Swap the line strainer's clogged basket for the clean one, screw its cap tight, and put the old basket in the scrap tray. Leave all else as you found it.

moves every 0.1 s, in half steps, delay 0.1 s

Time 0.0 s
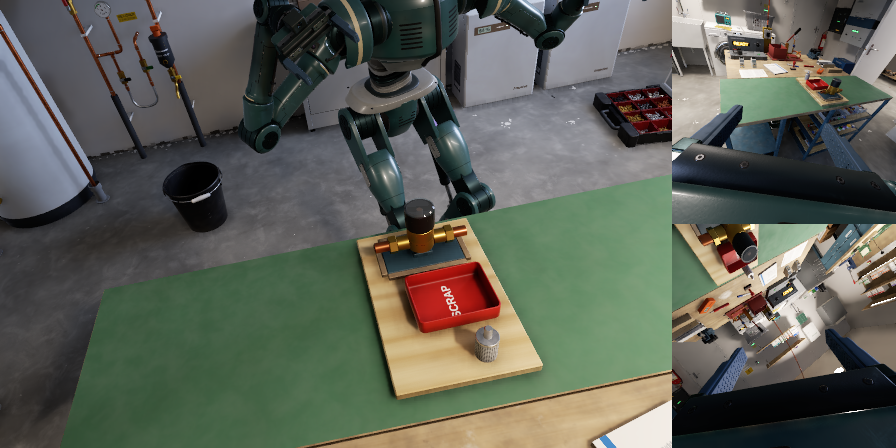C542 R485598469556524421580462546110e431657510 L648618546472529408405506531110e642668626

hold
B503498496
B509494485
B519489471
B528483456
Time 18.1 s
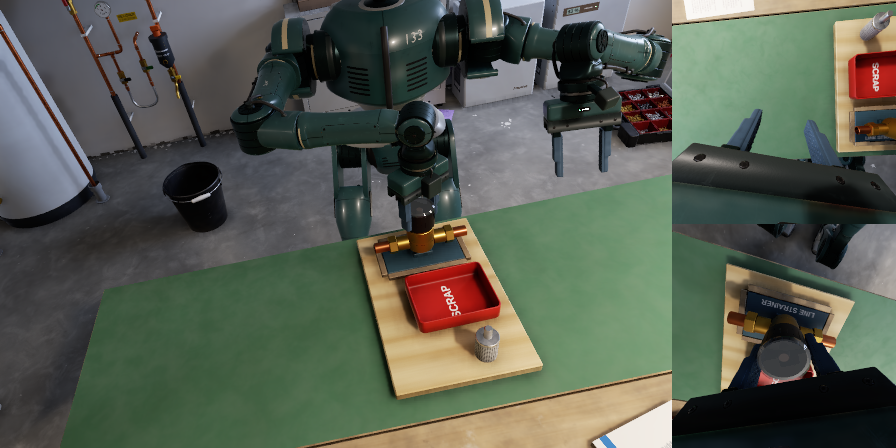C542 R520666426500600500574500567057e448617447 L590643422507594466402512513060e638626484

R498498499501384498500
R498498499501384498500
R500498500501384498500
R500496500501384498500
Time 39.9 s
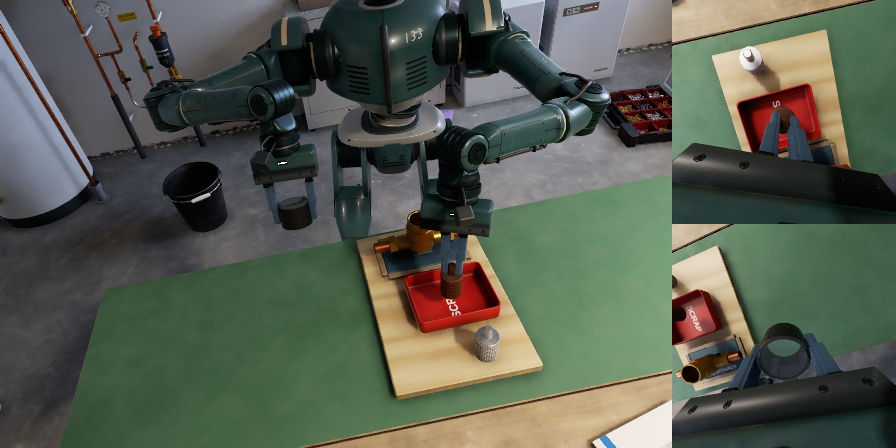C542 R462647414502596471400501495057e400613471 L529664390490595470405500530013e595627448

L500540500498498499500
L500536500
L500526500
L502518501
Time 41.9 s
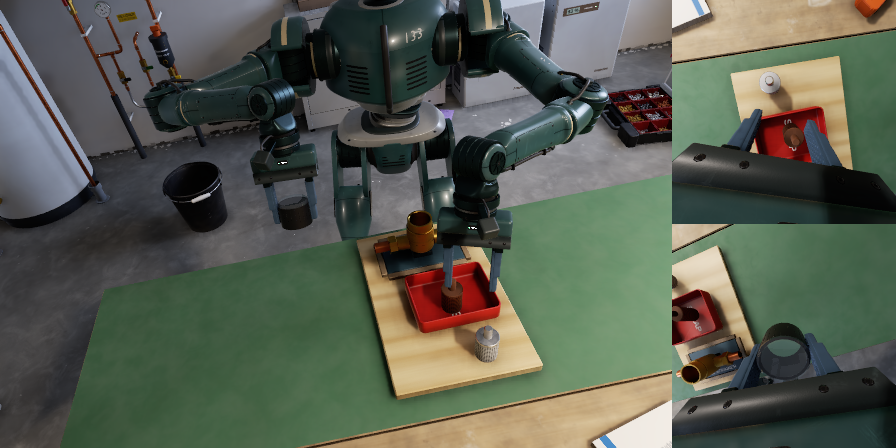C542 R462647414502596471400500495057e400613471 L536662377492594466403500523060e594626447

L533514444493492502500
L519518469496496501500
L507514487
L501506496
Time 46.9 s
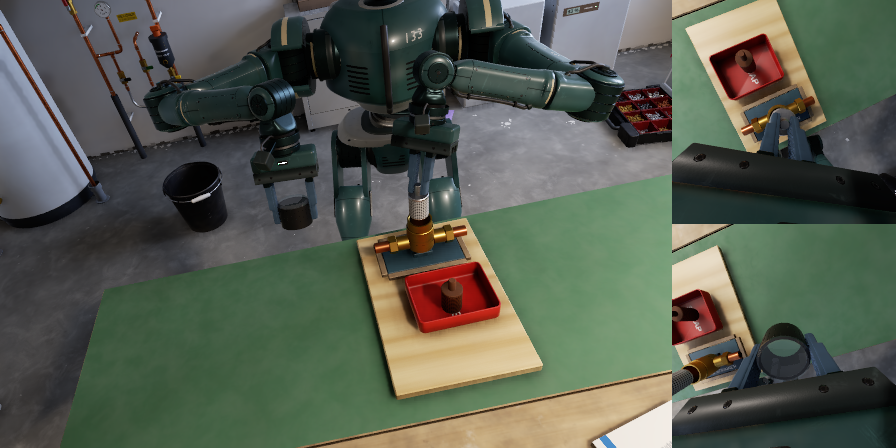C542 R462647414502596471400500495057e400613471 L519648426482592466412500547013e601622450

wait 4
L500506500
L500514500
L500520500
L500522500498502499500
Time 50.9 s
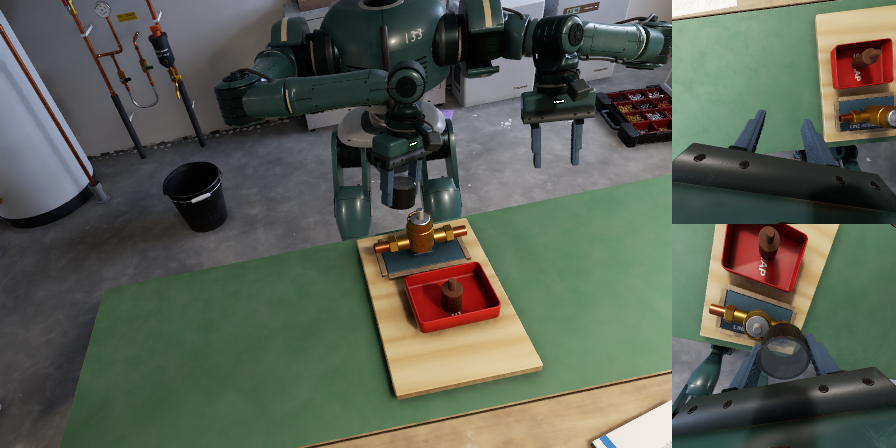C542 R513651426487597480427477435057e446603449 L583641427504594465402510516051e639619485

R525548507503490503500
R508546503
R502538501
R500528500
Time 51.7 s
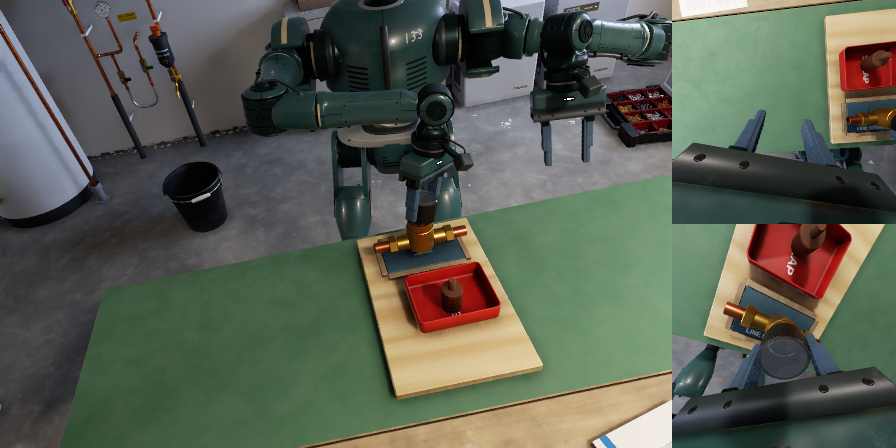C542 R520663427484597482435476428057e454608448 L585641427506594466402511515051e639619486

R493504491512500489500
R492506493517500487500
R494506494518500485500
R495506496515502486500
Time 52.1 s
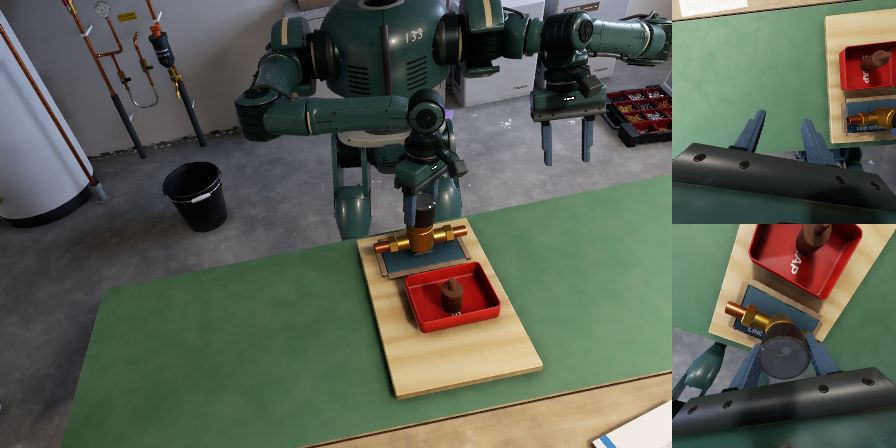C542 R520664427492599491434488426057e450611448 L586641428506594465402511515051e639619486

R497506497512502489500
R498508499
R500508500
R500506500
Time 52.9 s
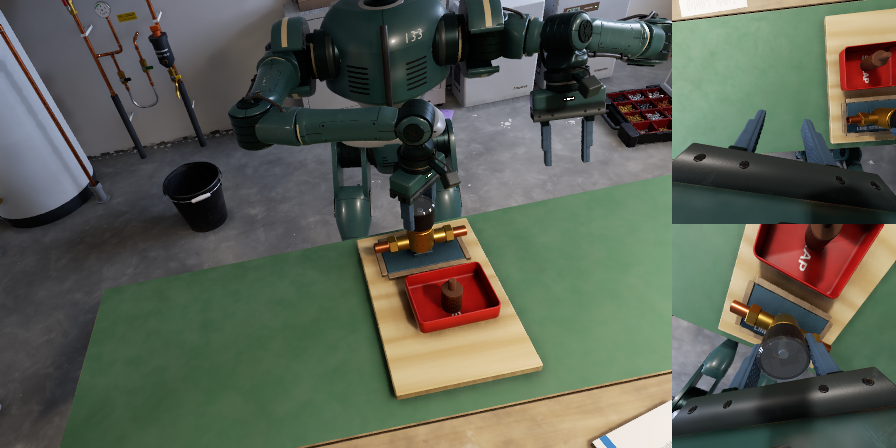C542 R520666426500600500433500426057e447615448 L585641427506594465402511515051e639619486

R500504500500576500500
R500504500500598500500
R500504500500610500500
R500504500500612500500
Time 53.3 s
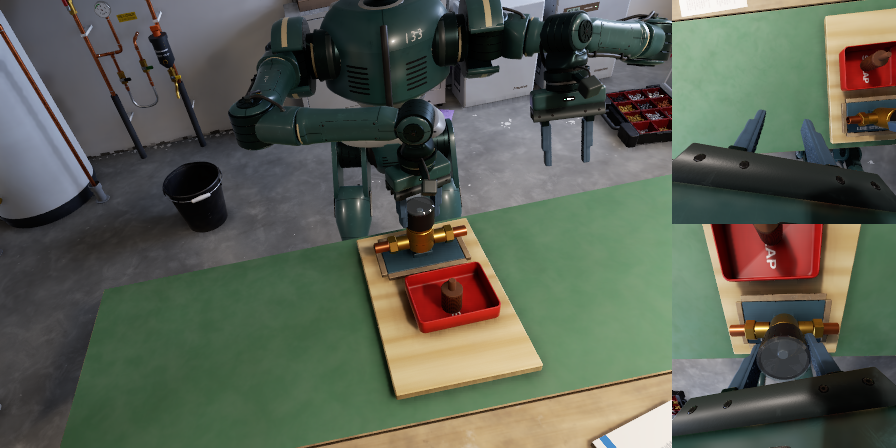C542 R520666426500600500403500474057e447614448 L585641427506594465402511515051e639619486

R500504500500612500500
R500504500500612500500
R500504500500612500500
R500504500500612500500
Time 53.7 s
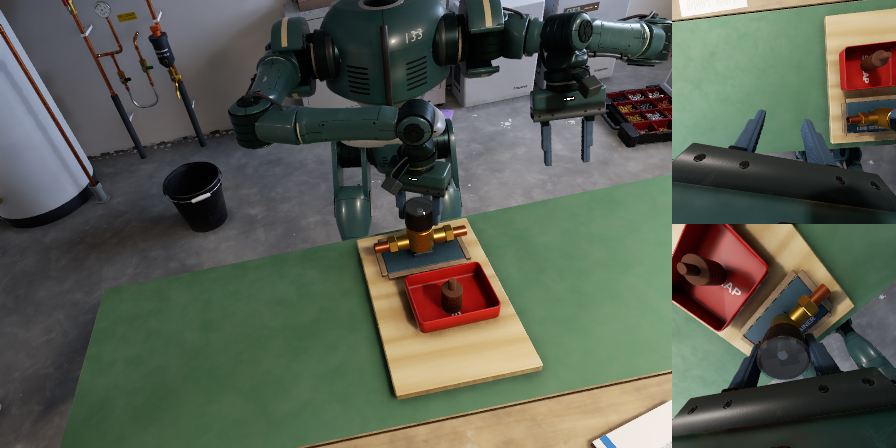C542 R520666426500600500409500541057e447614448 L585641427506594465402511515051e639619486

R500504500502610501500
R500504500502612501500
R500504500500612500500
R500504500500614500500
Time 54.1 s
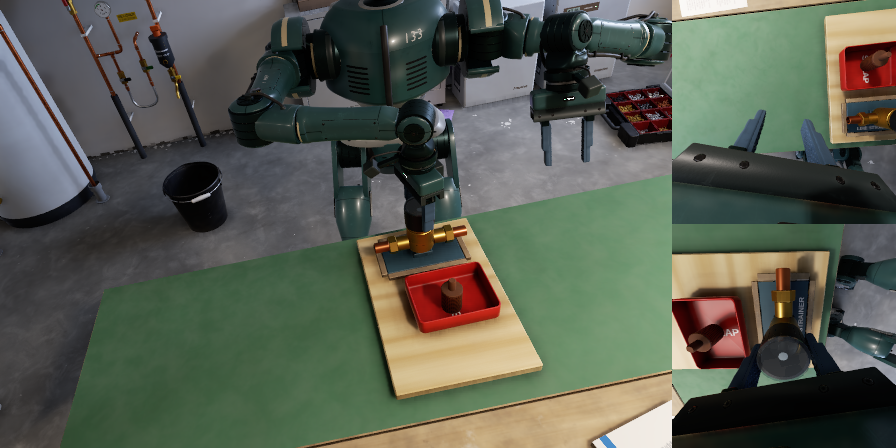C542 R520666426500600500464500593057e448613448 L585641428506594465402511515051e639619486

R500504500503612499500
R500504500501612498500e497490501
R500504500500612500500
R500504500503612499500
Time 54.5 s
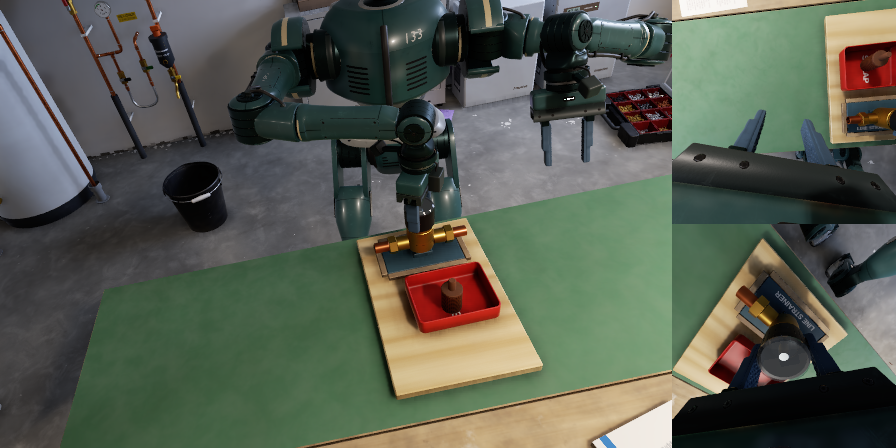C542 R520666426500600500551500586057e448612448 L585641427506594465402511515051e639619486

R500504500501612498500
R500504500501612498500
R500504500501612498500
R500504500501612498500
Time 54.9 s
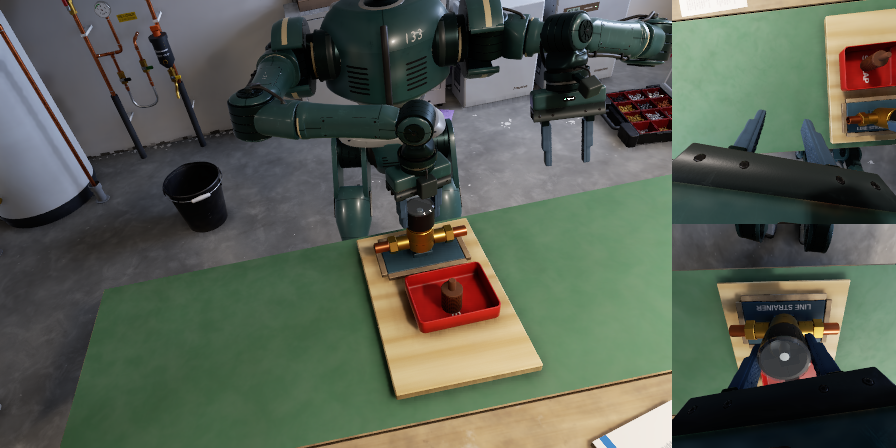C542 R520666426500600500597500525057e448610448 L585641427506594465402511515051e639619486

R500504500501612498500
R499504502501612498500
R499504502501612498500
R499504502501612498500
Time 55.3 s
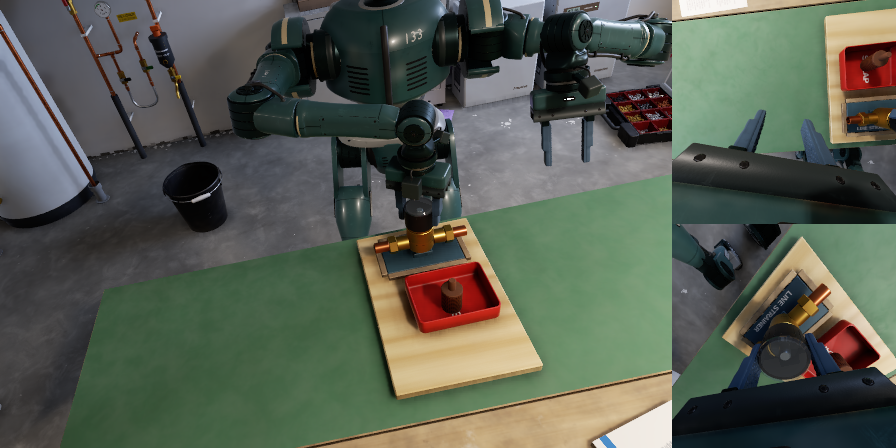C542 R520666426500600500586500449057e448609448 L585641427506594465402511515051e639619486

R499504502500612500500
R499504502500608500500
R497504501501590498500
R497504501500566500500
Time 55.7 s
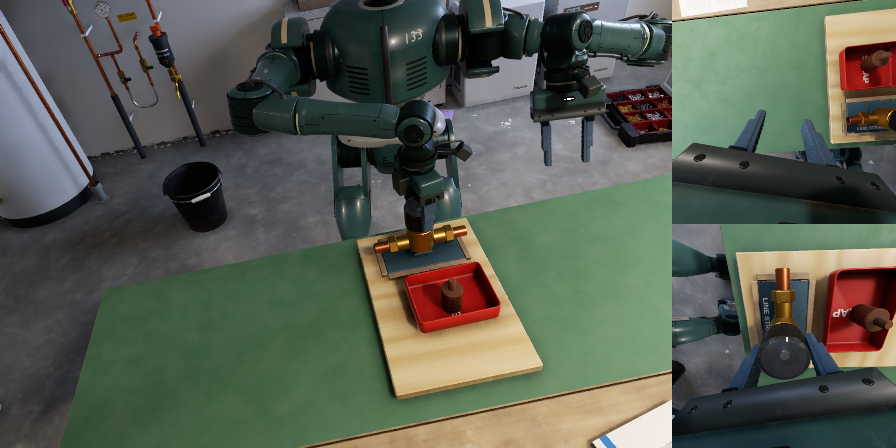C542 R520666426500600500535500406057e448607448 L585641427506594465402511515051e639619486

R498504499500538500500
hold
hold
hold
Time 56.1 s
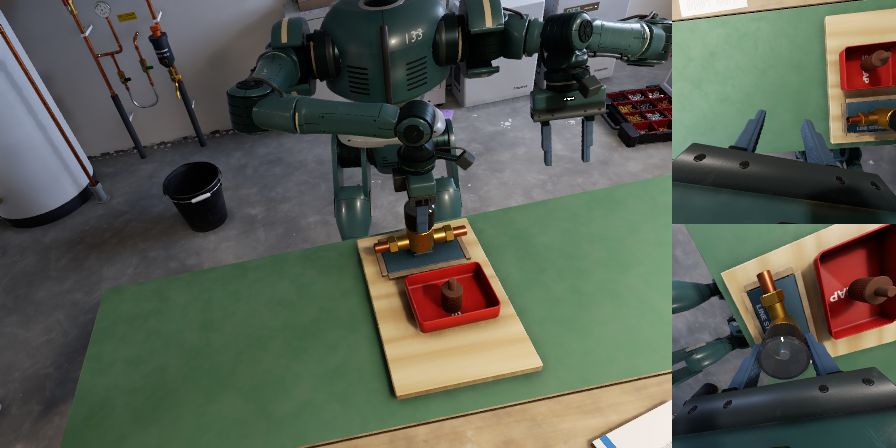C542 R520666426500600500505500400057e448607448 L585641428506594465402511515051e639619486

R498502499500502500512
R498500499500498500500
R498500499500478500500
R502500501500452500500
R502500501500422500500
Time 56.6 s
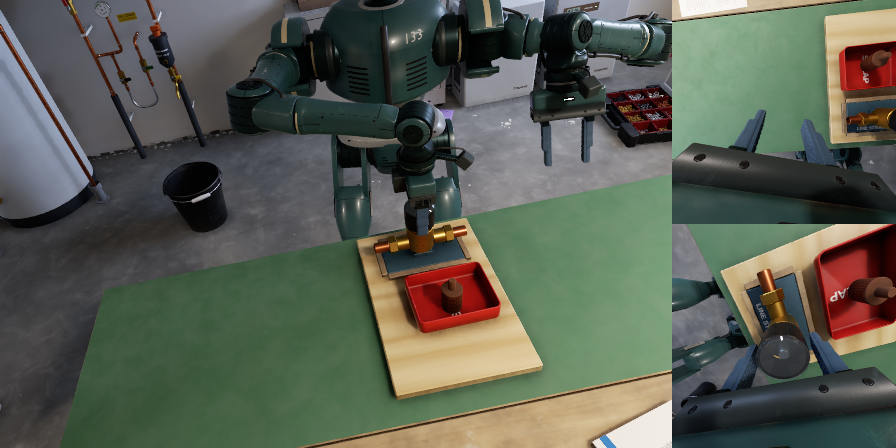C542 R519666426500600500507500400069e448607448 L585641427506594466402511515051e639619486

R500500500500400500500
R500500500500388500500
R500500500501386498500
R502500501501384498500
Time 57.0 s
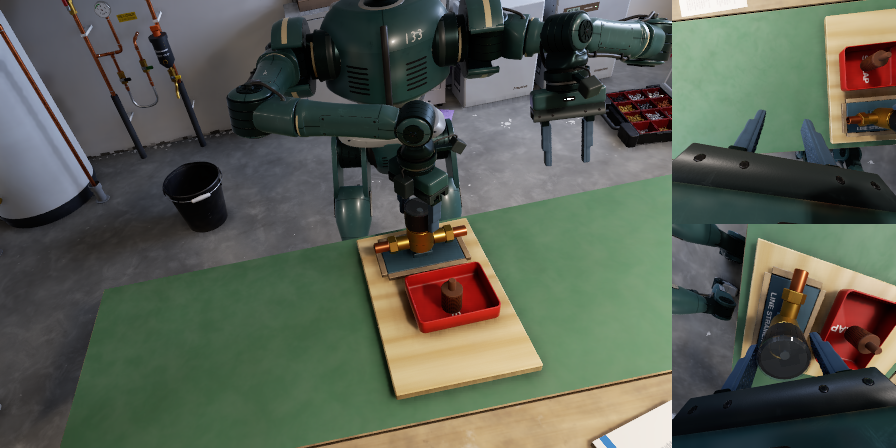C542 R519666426500600500569500427069e448609448 L585641427506594466402511515051e639619486

R500500500498386499500
R500500500498384499500
R500500500500386500500
R500500500500386500500
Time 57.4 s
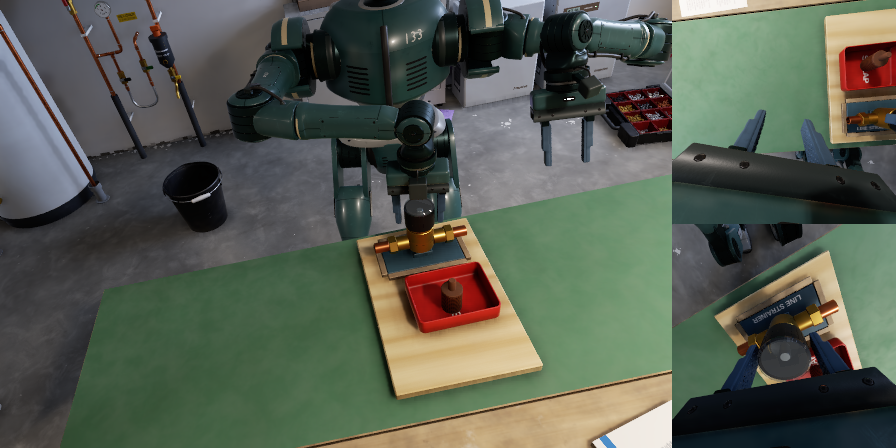C542 R520666426501600500600499501069e447611448 L585641427506594465402511515051e639619486

R500500500500384500500
R500500500500384500500
R500500500500386500500
R502500501500386500500
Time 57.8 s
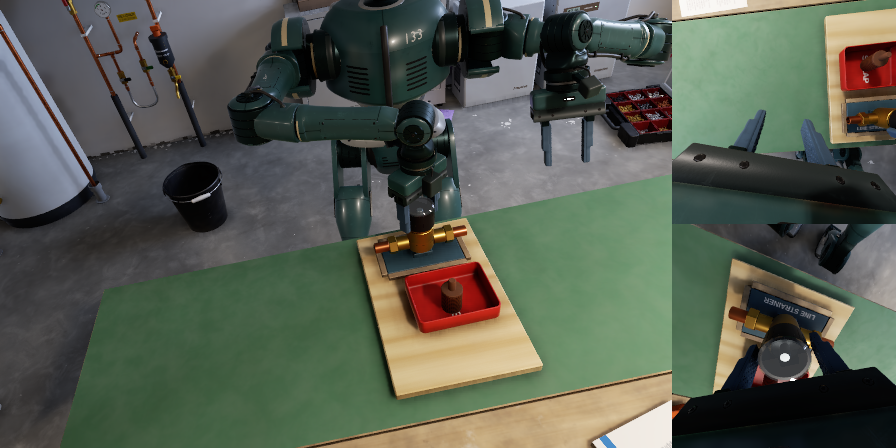C542 R520666426500600500567500574069e447612448 L585641427506594466402511515051e639619486

R500500500500386500500
R500500500501384498500
R500500500501384498500
R500500500498386499500
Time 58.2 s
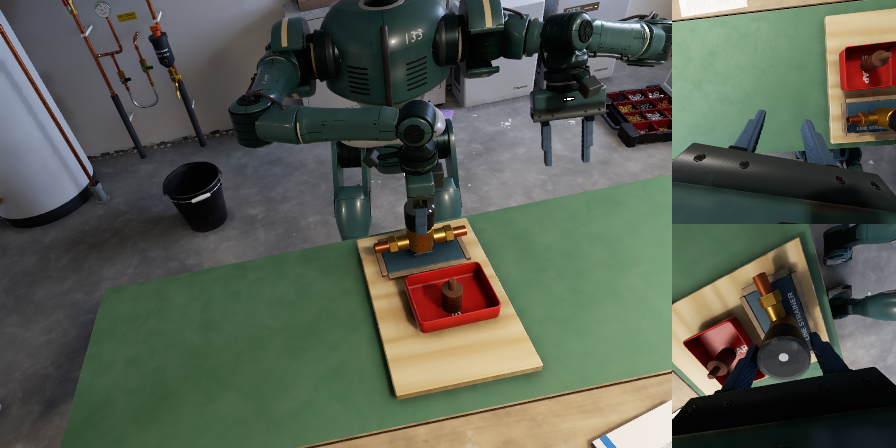C542 R520666426500600500492500600069e447613448 L585641427506594466402511515051e639619486

R500500500498386499500
R500500500500386500500
R500500500500386500500
R500500500500386500500
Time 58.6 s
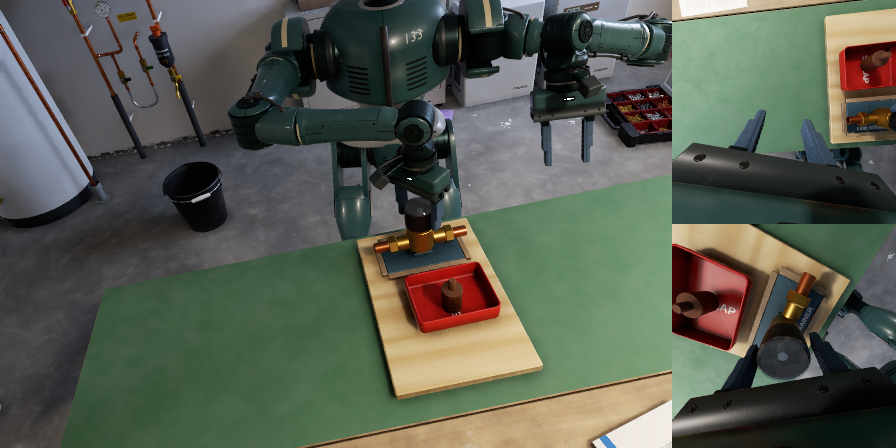C542 R520666426501600500429501570069e447615448 L585641427506594466402511515051e639619486

R500500500500386500500
R500500500500386500500
R500500500500386500500
R500500500500384500500
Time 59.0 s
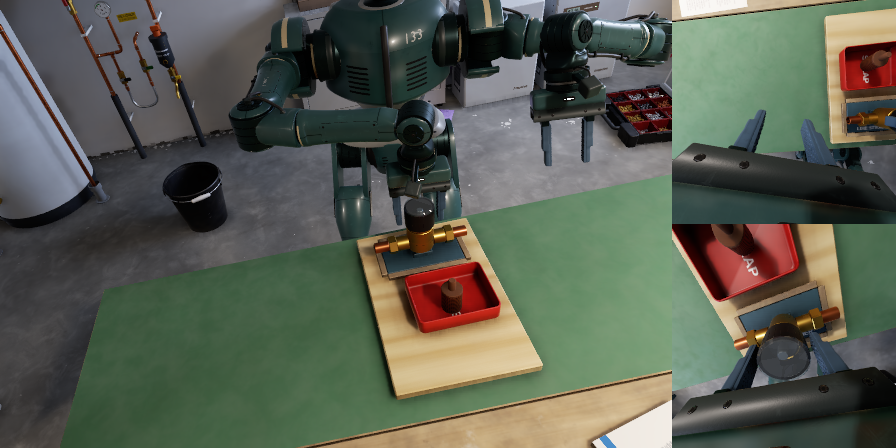C542 R520666426500600500401500486069e447615448 L585641427506594466402511515051e639619486

R500500500500388500500
R500500500500408500500
R500500500500434500500
R500500500500462500500
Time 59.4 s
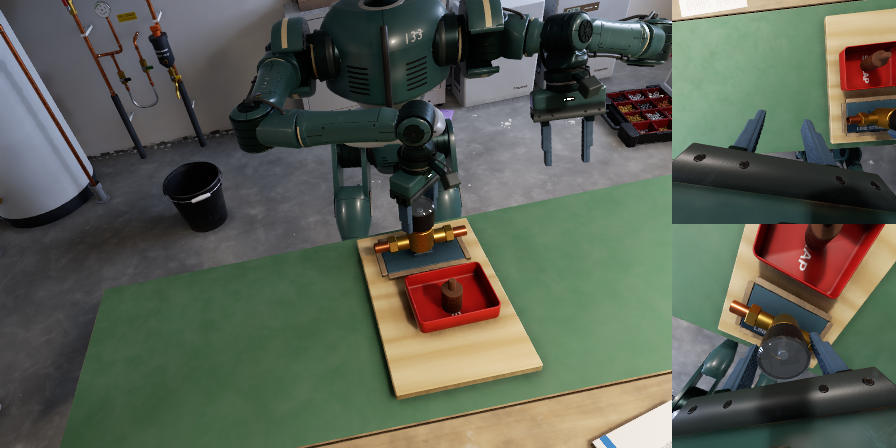C542 R520666426500600500438500421069e447616448 L585641427506594466402511515051e639619486

hold
hold
hold
R500500500500500500476
hold
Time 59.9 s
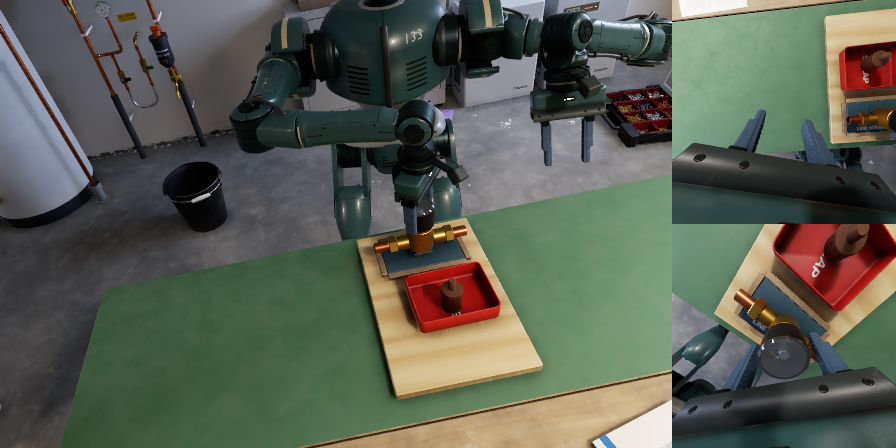C542 R520666426500600500452500412069e448616447 L585641427506594466402511515051e639619486

hold
hold
hold
hold
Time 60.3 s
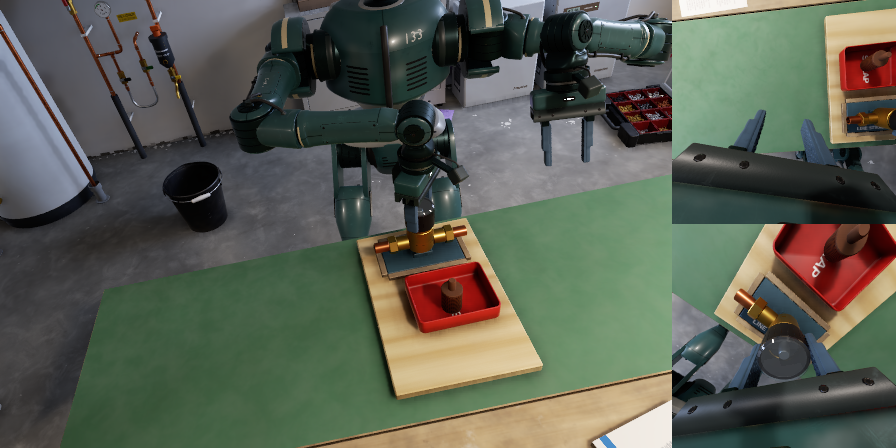C542 R520666426500600500452500412057e448616447 L585641427506594466402511515051e639619486

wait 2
R500500500500514500500
R500500500500536500500
R500502500500564500500
R500502500500590500500e497488501
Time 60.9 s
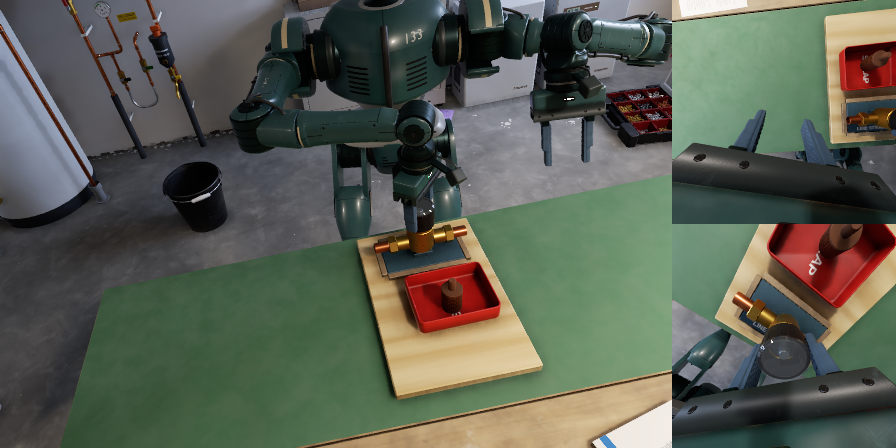C542 R520666426500600500443500418057e448616447 L585641427506594466402511515051e639619486

R500502500500606500500
R500502500500614500500
R500502500500616500500
R500502500500614500500
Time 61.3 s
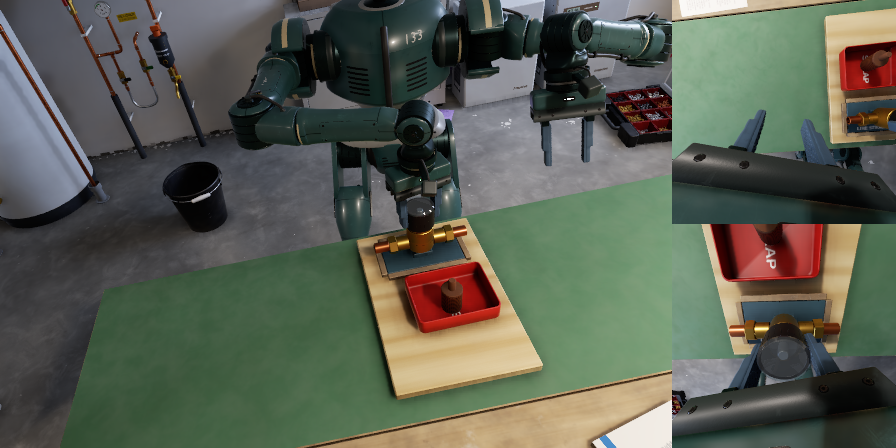C542 R520666426500600500403500475057e447614448 L585641427506594465402511515051e639619486

R500502500500616500500
R500502500500614500500
R500502500502616501500
R500502500502616501500
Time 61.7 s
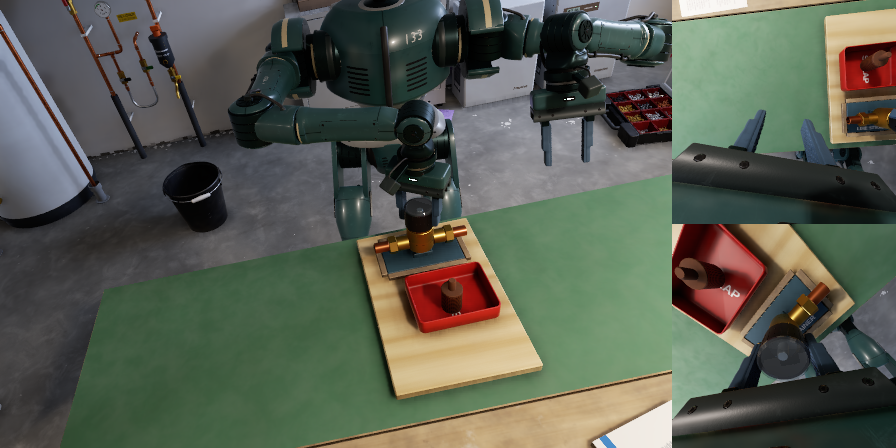C542 R520666426501600500416501554057e447614448 L585641427506594465402511515051e639619486

R500502500502616501500
R500502500502614501500
R500502500502616501500
R500502500502616501500
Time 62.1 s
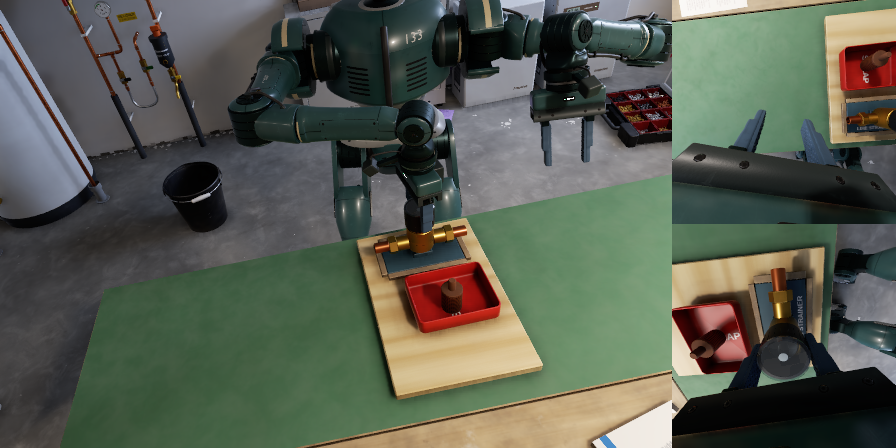C542 R520666426500600499482501598057e447613448 L585641427506594465402511515051e639619486

R500502500502616501500
R500502500502614501500
R500502500503616499500
R500502500503616499500
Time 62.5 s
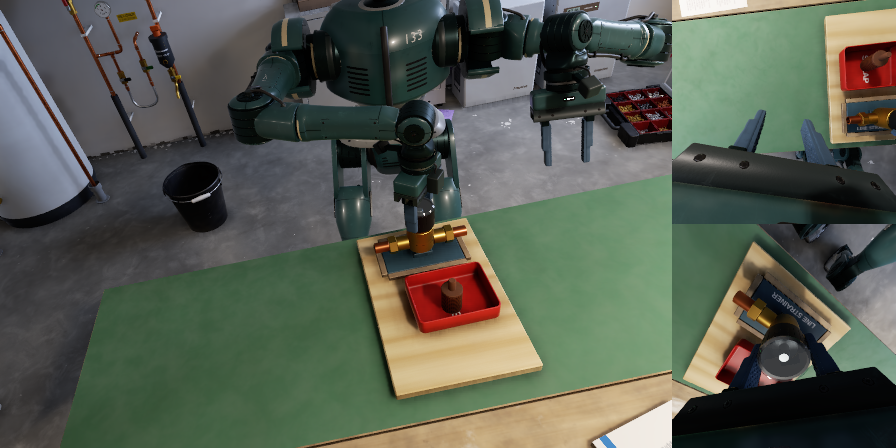C542 R520666426500600499551500586057e448612448 L585641427506594465402511515051e639619486

R500502500503616499500
R500502500501616498500
R500502500501614498500
R500502500501616498500
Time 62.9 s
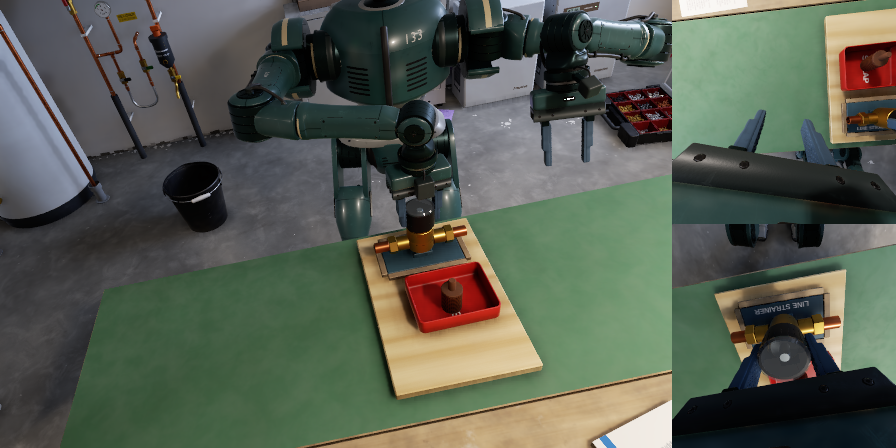C542 R520666426500600499599500511057e448610448 L585641427506594465402511515051e639619486

R500502500501616498500
R500502500501614498500
R500502500501616498500
R500502500501616498500
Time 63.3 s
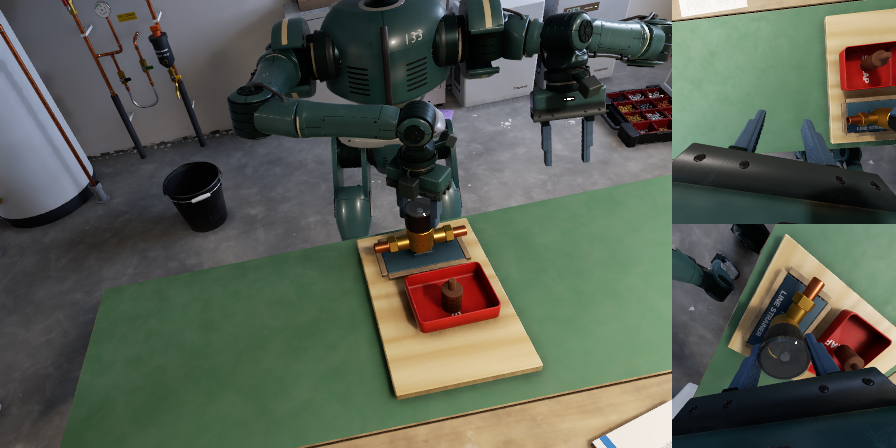C542 R520666426500600500576500435057e448609448 L585641427506594465402511515051e639619486

R500502500500602500500
R500502500500580500500
R500502500500554500500
hold
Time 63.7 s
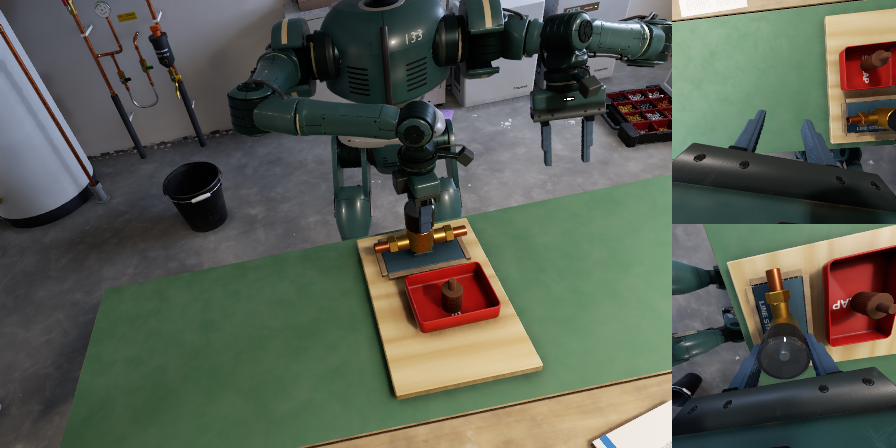C542 R520666426500600500514500401057e448608448 L585641427506594465402511515051e639619486

hold
R500502500500500500500
hold
hold
R500502500500500500512
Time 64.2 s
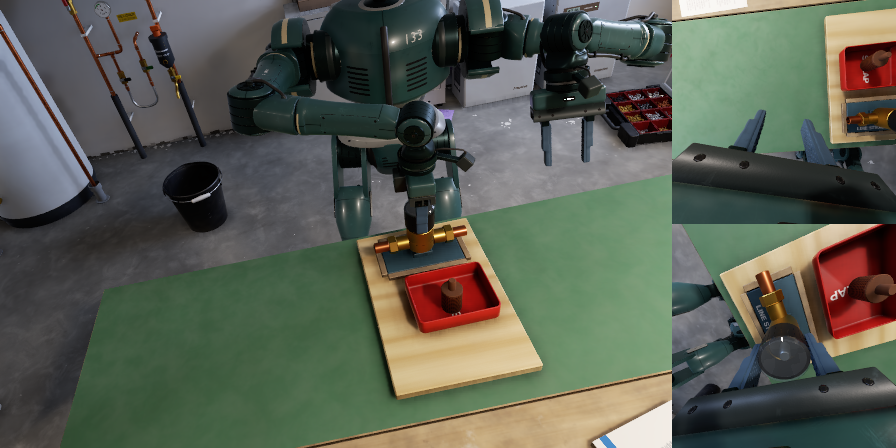C542 R520666426500600500503500400057e448607448 L585641427506594465402511515051e639619486

hold
hold
hold
R500498500500486500500
